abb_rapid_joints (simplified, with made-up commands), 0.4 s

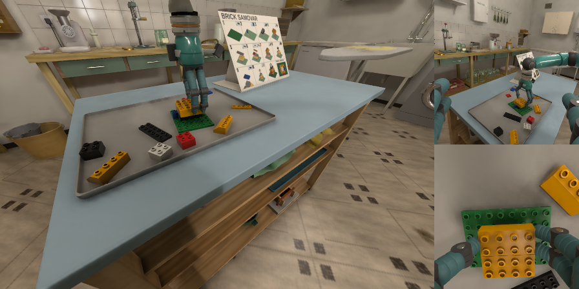R joints 74 74 -60 106 -96 83 71, 473 -293 831, 0 0 -100, -93 38 0, 57, tips 0 -37 145, 12 38 146, -12 38 146. L joints 21 52 30 141 -72 55 -104, 376 176 1136, 46 -89 -7, -89 -46 4, 126, tips 0 75 145, 12 -74 147, -12 -74 147. Torso joints 433. Base. Head -46 38. Camera 162 -61 982, 55 -57 -61, -72 -70 0
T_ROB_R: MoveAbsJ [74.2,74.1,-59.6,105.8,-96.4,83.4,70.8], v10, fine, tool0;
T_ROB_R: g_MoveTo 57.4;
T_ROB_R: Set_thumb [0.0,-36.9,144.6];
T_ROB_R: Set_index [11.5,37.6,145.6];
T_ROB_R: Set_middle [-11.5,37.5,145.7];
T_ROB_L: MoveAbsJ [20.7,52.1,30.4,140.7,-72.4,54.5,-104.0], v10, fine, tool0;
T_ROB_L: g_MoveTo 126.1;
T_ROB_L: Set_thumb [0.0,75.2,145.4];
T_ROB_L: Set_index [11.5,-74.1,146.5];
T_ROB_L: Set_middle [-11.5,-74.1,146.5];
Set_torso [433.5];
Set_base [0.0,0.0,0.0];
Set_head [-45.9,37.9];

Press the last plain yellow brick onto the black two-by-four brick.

T_ROB_R: MoveAbsJ [74.1,74.0,-59.8,105.7,-96.5,83.4,70.7], v20, fine, tool0;
T_ROB_R: g_MoveTo 42.4;
T_ROB_R: Set_thumb [0.0,-13.9,139.2];
T_ROB_R: Set_index [11.5,17.8,142.4];
T_ROB_R: Set_middle [-11.5,17.7,142.4];
T_ROB_L: MoveAbsJ [21.1,52.4,30.4,140.7,-72.4,54.4,-103.7], v10, fine, tool0;
Set_torso [432.2];
Set_base [0.1,0.0,0.0];
